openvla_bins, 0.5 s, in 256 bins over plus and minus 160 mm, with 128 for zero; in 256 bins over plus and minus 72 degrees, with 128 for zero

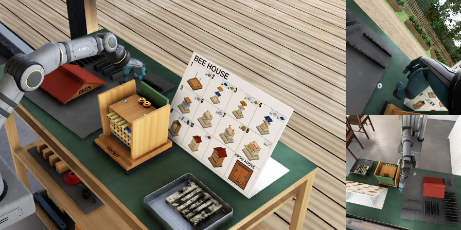R -132 -114 1808, 2 83 56, 85 -31 43, 16, tips 14 19 90, 14 60 92, 6 37 62. Base. Camera 1131, 1 -80 -60

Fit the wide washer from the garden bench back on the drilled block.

129 179 166 129 128 128 51 128 128 128 128 128 128 128 128 128 128 128 128
